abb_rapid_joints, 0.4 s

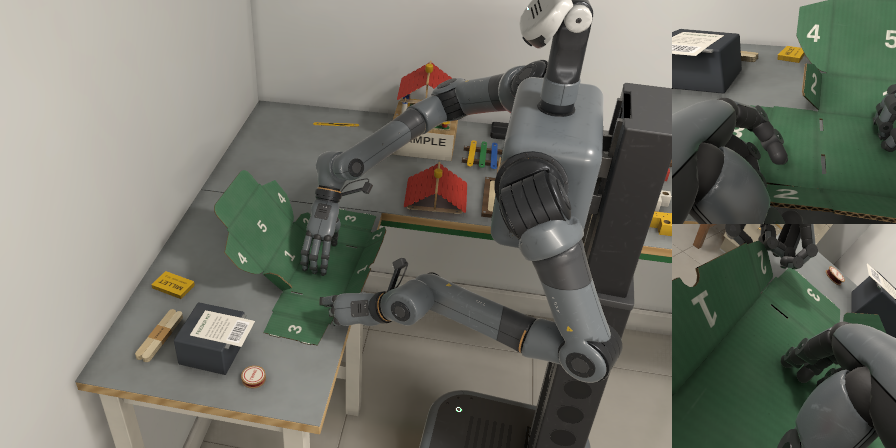R joints 47 45 -65 97 87 -48 -42, 515 -30 17, 1 4 -100, 1 100 4, 96, tips 18 -12 122, 29 106 123, 6 105 125, -18 107 121. L joints -35 17 -25 127 -4 -35 60, 413 145 27, 29 -57 -76, -91 -40 -5, 24, tips 17 -18 108, 26 -73 109, 6 -44 75, -13 -41 67. Torso joints 689. Base. Camera 82 1265 1152, 24 -76 -61, -96 -30 -1
T_ROB_R: MoveAbsJ [46.7,45.0,-65.3,96.9,87.1,-48.1,-42.4], vmax, fine, tool0;
T_ROB_R: g_MoveTo 96.0;
T_ROB_R: Set_thumb [17.7,-11.5,121.6];
T_ROB_R: Set_index [29.1,106.0,123.5];
T_ROB_R: Set_middle [5.6,104.5,125.0];
T_ROB_R: Set_ring [-18.0,106.8,121.1];
T_ROB_L: MoveAbsJ [-34.5,16.8,-24.6,126.6,-4.1,-34.5,60.0], vmax, fine, tool0;
T_ROB_L: g_MoveTo 24.1;
T_ROB_L: Set_thumb [17.4,-17.9,108.3];
T_ROB_L: Set_index [26.4,-73.3,108.7];
T_ROB_L: Set_middle [5.6,-43.7,75.3];
T_ROB_L: Set_ring [-13.1,-40.5,67.0];
Set_torso [689.0];
Set_base [0.0,0.0,0.0];

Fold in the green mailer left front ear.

T_ROB_R: MoveAbsJ [46.2,44.4,-65.8,95.5,87.1,-47.8,-43.0], vmax, fine, tool0;
T_ROB_R: g_MoveTo 85.3;
T_ROB_R: Set_thumb [19.5,-8.2,122.4];
T_ROB_R: Set_index [29.1,105.9,123.5];
T_ROB_R: Set_middle [5.6,101.1,126.8];
T_ROB_L: MoveAbsJ [-35.4,16.6,-23.0,126.3,-2.2,-33.0,61.1], vmax, fine, tool0;
T_ROB_L: g_MoveTo 22.4;
T_ROB_L: Set_thumb [17.4,-19.2,107.0];
T_ROB_L: Set_index [26.8,-73.4,108.7];
T_ROB_L: Set_middle [5.6,-43.6,75.2];
T_ROB_L: Set_ring [-13.1,-40.1,67.0];
